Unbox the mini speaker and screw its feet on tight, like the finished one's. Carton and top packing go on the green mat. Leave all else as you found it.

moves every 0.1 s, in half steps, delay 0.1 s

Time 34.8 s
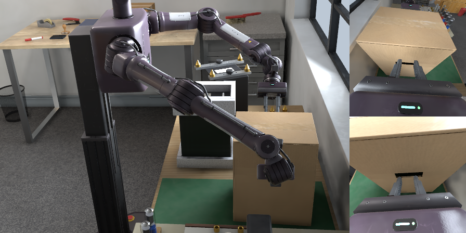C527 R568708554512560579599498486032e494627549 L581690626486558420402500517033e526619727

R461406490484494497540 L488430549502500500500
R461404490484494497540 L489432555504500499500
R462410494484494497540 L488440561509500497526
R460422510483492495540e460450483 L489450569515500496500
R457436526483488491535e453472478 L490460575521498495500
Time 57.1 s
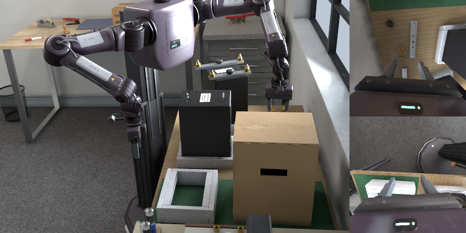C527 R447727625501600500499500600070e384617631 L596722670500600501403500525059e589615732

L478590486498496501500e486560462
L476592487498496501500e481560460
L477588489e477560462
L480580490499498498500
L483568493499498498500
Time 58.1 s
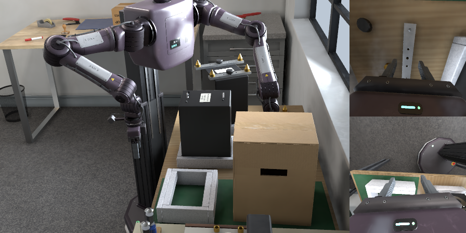C527 R447727625501600500499500600070e384617631 L588760664500600500402500520059e580641720

L499504503
hold
hold
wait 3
L503496505
hold
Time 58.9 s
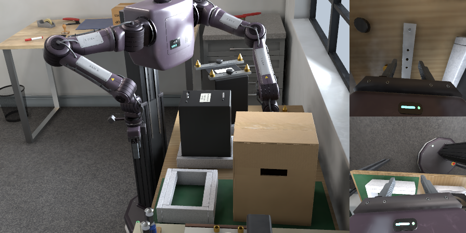C527 R447727625501600500499500600070e384617631 L588761664500600500402500520059e579641720

L502498504
hold
hold
L500508504500500500488
L500516504
L500526504500498500500
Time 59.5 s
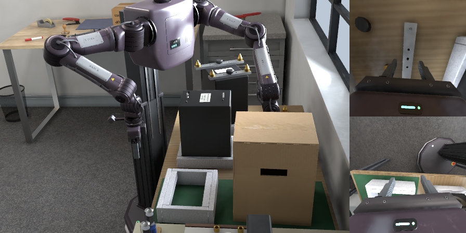C527 R447727625501600500499500600070e384617631 L588762665500600500402500520059e579643720

L499532507
L498530505
L499526503
L499520503
L499514503
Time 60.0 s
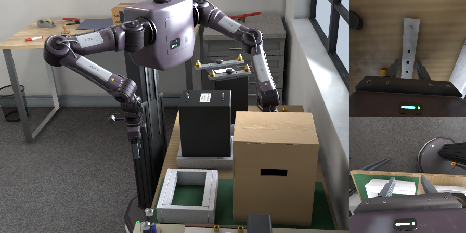C527 R447727625501600500499500600070e384617631 L588770665500600500402500519047e575649718

L501506502
hold
hold
L499498503500498500460
L499498503500498500460
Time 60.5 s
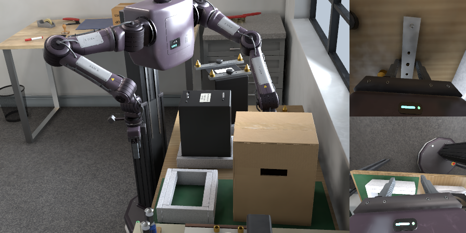C527 R447727625501600500499500600070e384617631 L588771665500600500402500519047e574650718

L499498503500500500460
hold
L501498502499500498463
hold
L499498503500500500500
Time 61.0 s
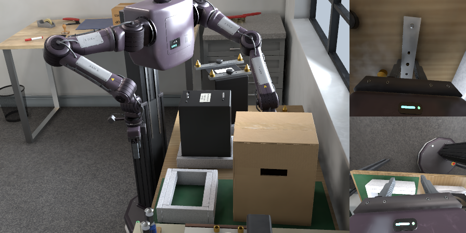C527 R447727625501600500499500600070e384617631 L588771665500600500402500518034e574650718

hold
hold
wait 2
L499472503
L498444501
L490424502
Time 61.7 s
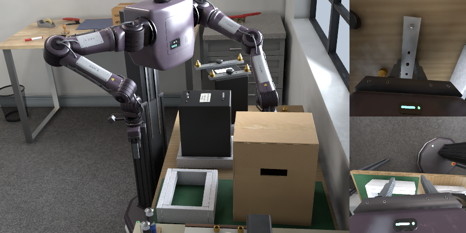C527 R447727625501600500499500600070e384617631 L588766665500600500402500519034e577645720

L477414507e534438521
L469410508e531436523
L464412508e525444524
L461412507e519452517
L464412508e516450519
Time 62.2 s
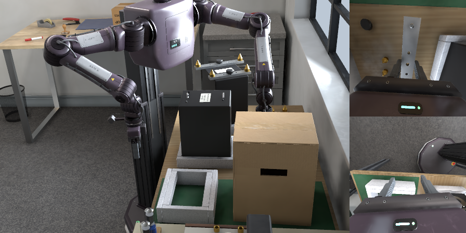C527 R447727625501600500499500600070e384617631 L580742667500600500402500519034e586629727

L465412510e513452518
L467412509e510452515
L468412511e507452514
L468410513e506452517
L469412515
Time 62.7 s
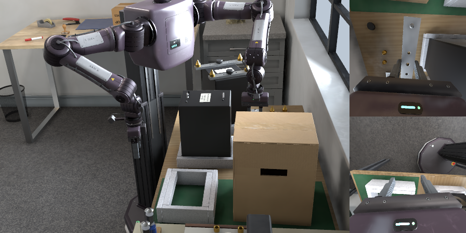C527 R447727625501600500499500600070e384617631 L571718669500600500402500519034e589616733

L465414515
L461414516e493436508
L458416518500498500500e487420504
L447420523e485428505
L437424526500498500500e486442507
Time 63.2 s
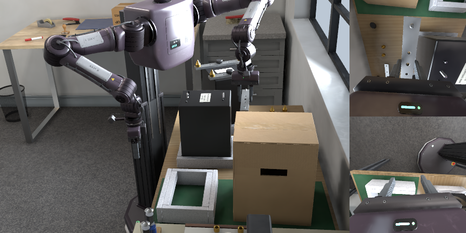C527 R447727625501600500499500600070e384617631 L559695673501600500402501517034e587599736

L431440528501496502500e481446502
L431456526501496502500e480456494
L437476521500496500500e488478488
L448494516500496500500e491494482
L466506512
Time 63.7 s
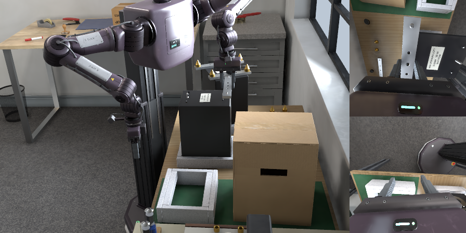C527 R447727625501600500499500600070e384617631 L542685679501600500401501514034e583590734

L479510508499498503500
L489510505
L495506504500500500500
L499502503
L499500503
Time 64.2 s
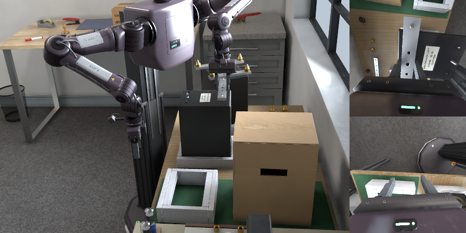C527 R447727625501600500499500600070e384617631 L539688680500600500401500513034e583591733

hold
hold
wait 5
L502500504
L502504504
L503510505500498500500
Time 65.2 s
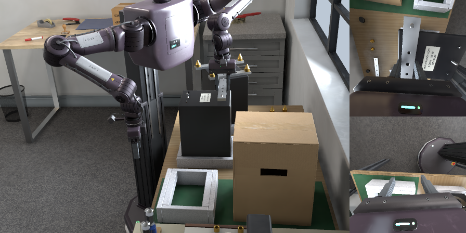C527 R447727625501600500499500600070e384617631 L539689680500600500401500513034e583592733

L503514505
L502516504
L499516503
L499518503
L499518503
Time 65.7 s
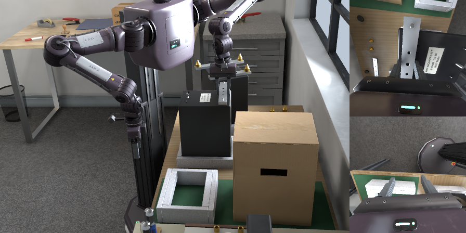C527 R447727625501600500499500600070e384617631 L540694680500600501401500512034e584595731

L499514503
L499508503
hold
L500500504
hold
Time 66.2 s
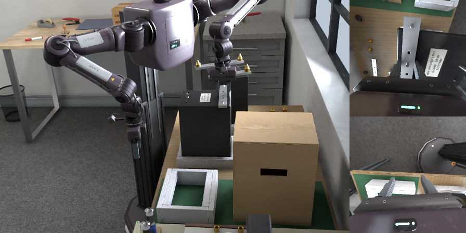C527 R447727625501600500499500600070e384617631 L540696680500600500401500512034e584596730

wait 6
L500500504500500500512
hold
hold
hold
L504484503
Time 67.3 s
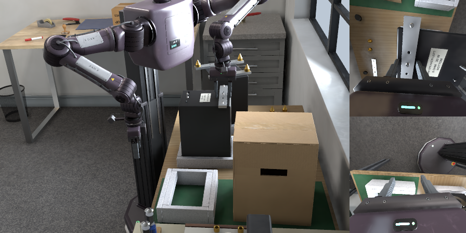C527 R447727625501600500499500600070e384617631 L540696680500600500401500512046e584596731

L509460505e498474519
L527448514498494501512e503468543
L555456527498488501500
L578476538500482500500
L587498543500478500500
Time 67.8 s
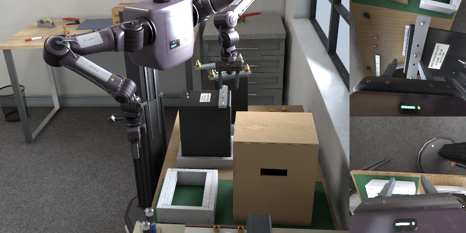C527 R447727625501600500499500600070e384617631 L551687685500600500400500504058e587591745

L583516545500476500500
L580530546502476499500e512520563
L575540546501474497500e510522557
L571546546499472498500e507530552
L570550549500472500500e505532553
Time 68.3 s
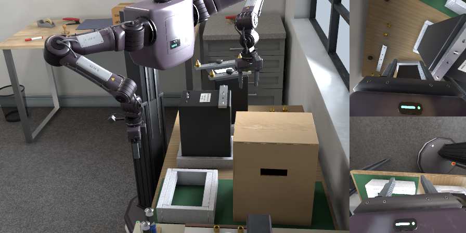C527 R447727625501600500499500600070e384617631 L573695697500600500402500479058e590598763

L570552549500472500500e504532549
L567556548499470498500e502534541
L564558545499470498500
L562558546500470500500e500546538
L562558546500470500500e499556536
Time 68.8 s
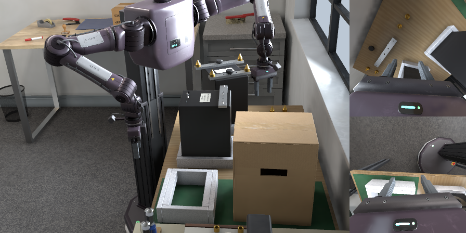C527 R447727625501600500499500600070e384617631 L591711709500600500412500453058e591608775

L562560546499468498500e497552535
L562560546499468498500
L562560546500468500500
L561558544500468500500
L561558544499468498500e499532503
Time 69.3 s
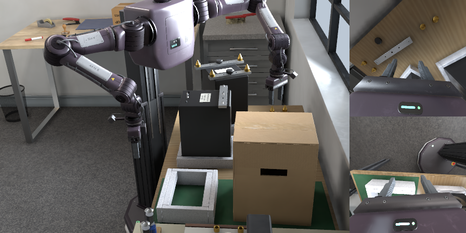C527 R447727625501600500499500600070e384617631 L609728722499600500430500428058e590619781

L561558544499468498500e501536497
L564562545499466498500
L566562546499464498500
L564562545500466500500
L559560540500468500500
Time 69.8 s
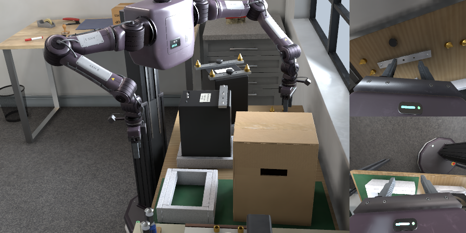C527 R447727625501600500499500600070e384617631 L627746734499600500457500410058e590629778

L552554535499472498500
L542546529499478498500
L530538521499484498500
L519530513501490497500
L511520508502494499500
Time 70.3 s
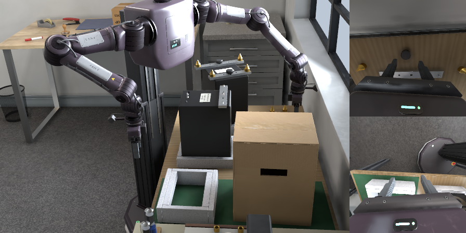C527 R447727625501600500499500600070e384617631 L638759741500600500475500403058e590638770

L504512503
hold
L500500500
hold
hold
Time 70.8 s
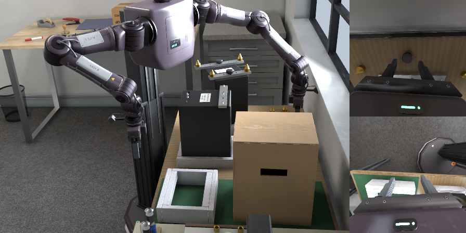C527 R447727625501600500499500600070e384617631 L639761741500600500476500403058e590640769

hold
hold
L496498500
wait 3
L498506501500500500488
L498516501
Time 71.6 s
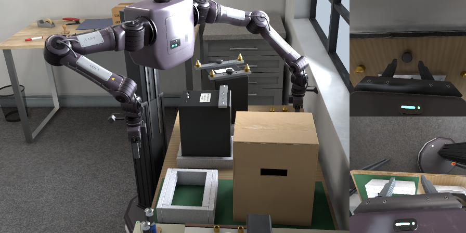C527 R447727625501600500499500600070e384617631 L638761741500600500476500403058e590641768

L499524503
L499530503
L498530501
L498528501
L499520503
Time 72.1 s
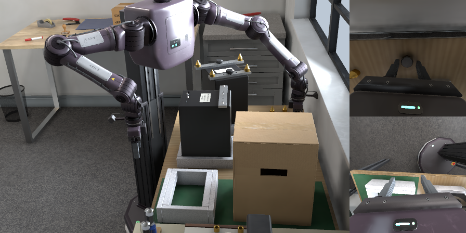C527 R447727625501600500499500600070e384617631 L638769741500600500476500403046e588647763

L498514501
hold
hold
hold
L499498503499500498460
L499498503499500498460
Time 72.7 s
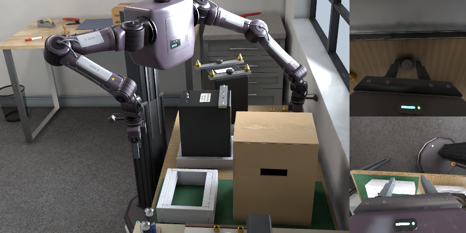C527 R447727625501600500499500600070e384617631 L638771741500600500476500403046e587649762

L498498501500500500460
hold
hold
L498498501500500500466
hold
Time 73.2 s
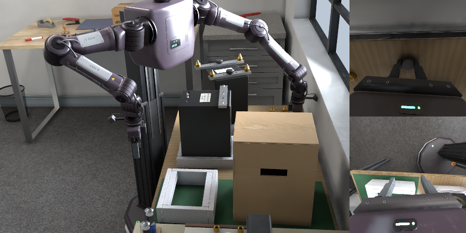C527 R447727625501600500499500600070e384617631 L638771741500600500476500403034e587649762

hold
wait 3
L496472502e511472515
L492446497500502500500
L473434484498512501500
L450436469498524501500
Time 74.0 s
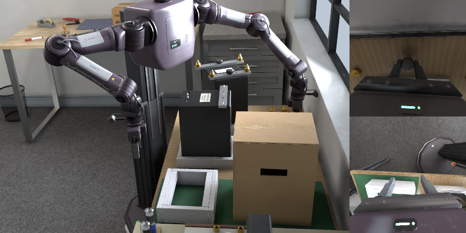C527 R447727625501600500499500600070e384617631 L636762739500600500472500404034e590640769

L438438459500530500500
L435440456501532502500
L437438457501530502500e503460516
L438438459500530500500e503462512
L438436459500528500500
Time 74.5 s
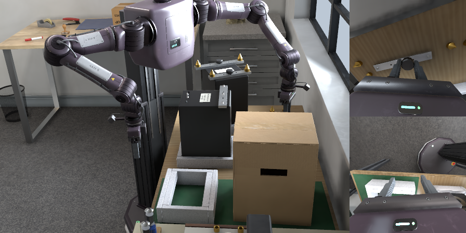C527 R447727625501600500499500600070e384617631 L619745728500600500446500416034e590627778

L439436460500528500500
L443434460501526502500
L444432462501524502500
L446428461500524500500
L445428464500522500500e501470493
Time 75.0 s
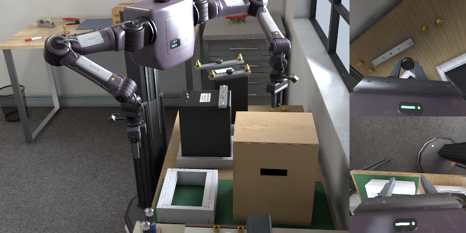C527 R447727625501600500499500600070e384617631 L604726717500600500427500432034e590620780

L445428464500522500500e503472488
L446430466501520502500e504470480
L446430466501518502500
L443430465500518500500
L439434465500520500500e503458465
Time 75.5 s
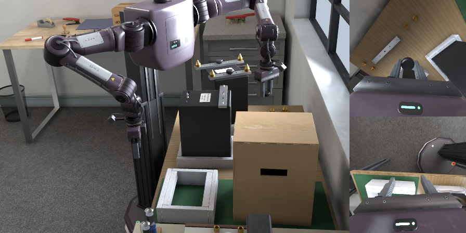C527 R447727625501600500499500600070e384617631 L589707707501600500415500447034e591612776

L436438464501520502500e502440457
L434444463501520502500e498442450
L428448461500520500500e497454448
L426452460498520501500e490448443
L423458459499522503500e488452437
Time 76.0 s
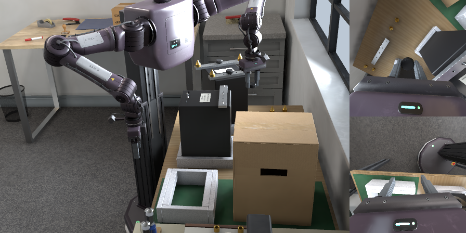C527 R447727625501600500499500600070e384617631 L570692696500600500407500464034e590597762

L418464459501524502500e489466430
L416468458500526500500e487474426
L418476459498526501500e483480426
L425486463498524501500e479486428
L439496469498520501500
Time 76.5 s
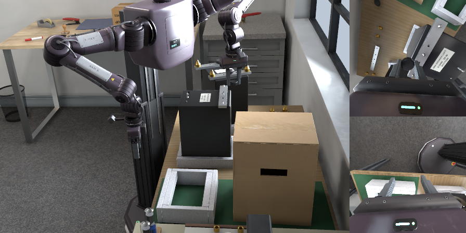C527 R447727625501600500499500600070e384617631 L548684684500600500401500487034e585590742

L454502478498514501500
L469508486500510500500
L480510492500506500500
L490510498
L496508502
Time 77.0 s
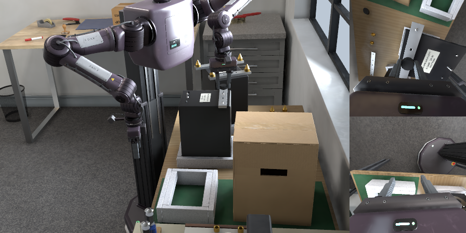C527 R447727625501600500499500600070e384617631 L540687679500600500400500496034e583591733

hold
hold
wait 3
L502500504
hold
hold
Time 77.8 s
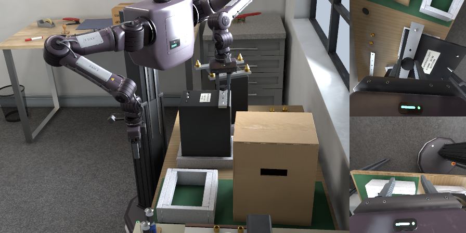C527 R447727625501600500499500600070e384617631 L540687679500600500400500496034e583591733

L500498504
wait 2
L500502504
L500506504
L498510505
L498514505
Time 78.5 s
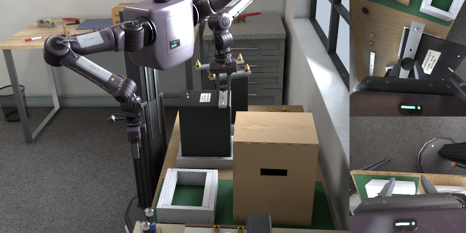C527 R447727625501600500499500600070e384617631 L540688680500600500400500496034e583592733

L498516505
L499514503
L501510502
L500506504
L500502504
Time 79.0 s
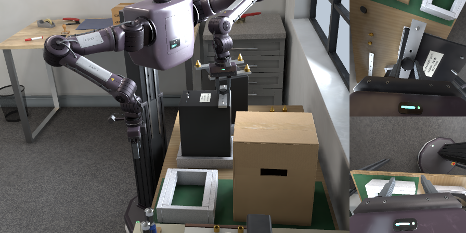C527 R447727625501600500499500600070e384617631 L540692680500600500400500495034e584594732

hold
hold
L500500504500544500500e495488498
L500500504500588500500
L500500504500600500500
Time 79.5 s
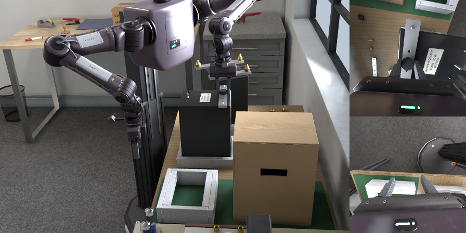C527 R447727625501600500499500600070e384617631 L540692680500600500404500528034e583592732

L500500504500600500500e489478496
L500500504500602500500
L500500504500602500500
L500500504500602500500e488478497
L499500503500602500500
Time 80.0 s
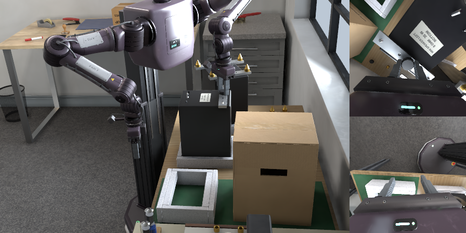C527 R447727625501600500499500600070e384617631 L540692680500600500468500595034e580586731

L499500503500602500500
L499500503498602501500e487478495
L499500503498602501500
L499500503498602501500
L499500503498602501500e483480497
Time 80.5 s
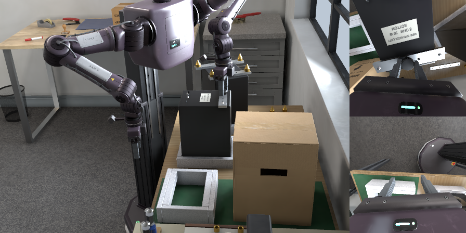C527 R447727625501600500499500600070e384617631 L540692680500600500560500580034e576581730

L499500503498602501500
L499500503498602501500
L499500503498602501500e482478495
L499500503498602501500
L497500504498600501500
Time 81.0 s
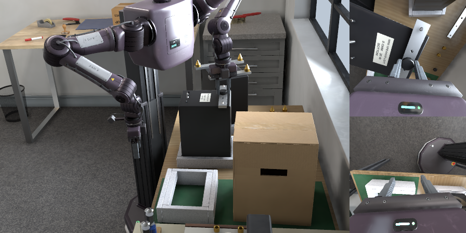C527 R447727625501600500499500600070e384617631 L540692680500600500600500495034e571574729

L497500504498600501500e480480496
L497500504499602503500
L497500504501602502500
L498500505501602502500e475480494
L498500505501602502500
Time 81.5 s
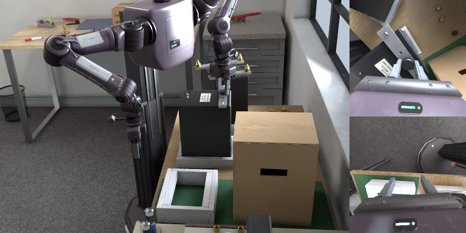C527 R447727625501600500499500600070e384617631 L540692680500600500553500415034e565569727

L498500505500602500500
L498500505500602500500
L498500505501602502500e472482491
L498500505501602502500
L500500504500594500500
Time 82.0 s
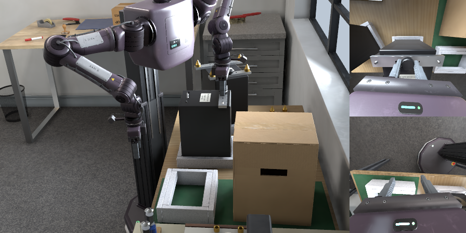C527 R447727625501600500499500600070e384617631 L540692680500600500460500408034e557564726

L500500504500558500500
L500500504500520500500
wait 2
L499500503500500500510
L499500503500500500509
hold
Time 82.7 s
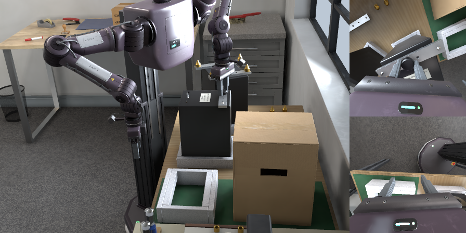C527 R447727625501600500499500600070e384617631 L540692680500600500437500422034e555562726

hold
L499498503
hold
L501498502500474500500
L501498502500432500500
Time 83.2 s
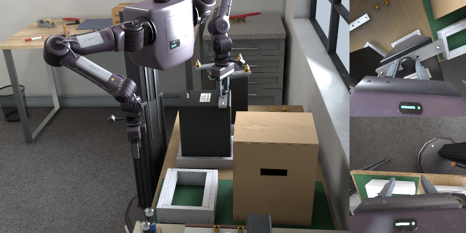C527 R447727625501600500499500600070e384617631 L540692680500600500439500420043e556563726

L501498502500402500500e525514506
L502498504500392500500
L501498502500392500500
L499500503500392500500
L499500503500392500500e525520501
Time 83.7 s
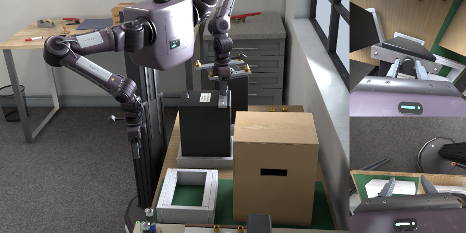C527 R447727625501600500499500600070e384617631 L540692680500600500528500404043e564568728

L499500503500392500500
L499498503500392500500
L499498503500392500500e521522503
L500500504500392500500
L500500504500394500500
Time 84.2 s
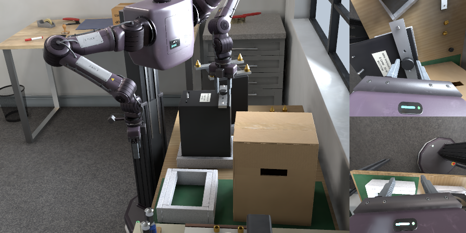C527 R447727625501600500499500600070e384617631 L540692680500600500597500475043e571574729

L500500504500392500500e518522500
L501498502500392500500
L499498503502392499500
L499500503502392499500e515522499
L499500503500394500500
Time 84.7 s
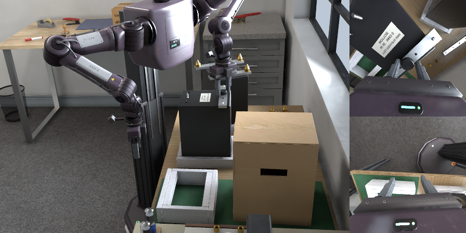C527 R447727625501600500499500600070e384617631 L540692680500600500572500570043e576580730

L499500503500392500500
L499498503500392500500e513520500
L501498502500392500500
L499500503500392500500
L499500503500392500500e508522498
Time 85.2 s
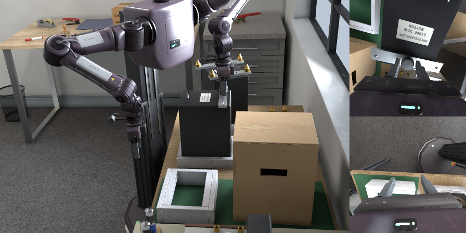C527 R447727625501600500499500600070e384617631 L540692680500600500477500597043e581587731

L500498504500392500500
L500498504500392500500
L499500503500394500500e508520498
L499500503501392502500
L499500503501392502500
